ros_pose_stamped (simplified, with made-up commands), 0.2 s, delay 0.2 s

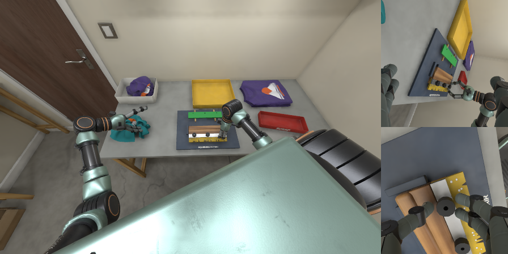R 389 -372 862, 0 0 -100, -77 64 0, 29, tips 0 -24 145, 12 23 146, -12 22 146. L 577 38 1008, 17 -85 -50, 10 -49 86, 126, tips 0 75 145, 12 -74 147, -12 -74 147. Base. Camera 116 -30 1554, 48 -22 -85, -42 -91 0
right_pose: {position: {x: 0.3887, y: -0.3718, z: 0.8617}, orientation: {x: 0.422, y: -0.906, z: -0.002, w: 0.001}}
right_gripper: {position: 0.0291}
right_thumb: {thumb_x: 0.0000, thumb_y: -0.0235, thumb_z: 0.1451}
right_index: {index_x: 0.0115, index_y: 0.0232, index_z: 0.1465}
right_middle: {middle_x: -0.0115, middle_y: 0.0222, middle_z: 0.1465}
left_pose: {position: {x: 0.5772, y: 0.0380, z: 1.0085}, orientation: {x: 0.863, y: 0.085, z: 0.049, w: 0.496}}
left_gripper: {position: 0.1261}
left_thumb: {thumb_x: 0.0000, thumb_y: 0.0752, thumb_z: 0.1454}
left_index: {index_x: 0.0115, index_y: -0.0741, index_z: 0.1465}
left_middle: {middle_x: -0.0115, middle_y: -0.0741, middle_z: 0.1465}
base: {forward: 0.0000, left: 0.0000, turn_left: 0.000}

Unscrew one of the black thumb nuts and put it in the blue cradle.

right_pose: {position: {x: 0.3867, y: -0.3726, z: 0.8615}, orientation: {x: -0.032, y: -0.999, z: 0.000, w: -0.002}}
right_gripper: {position: 0.0298}
right_thumb: {thumb_x: 0.0000, thumb_y: -0.0239, thumb_z: 0.1450}
right_index: {index_x: 0.0115, index_y: 0.0231, index_z: 0.1467}
right_middle: {middle_x: -0.0115, middle_y: 0.0226, middle_z: 0.1464}
left_pose: {position: {x: 0.5773, y: 0.0379, z: 1.0086}, orientation: {x: 0.863, y: 0.084, z: 0.050, w: 0.496}}
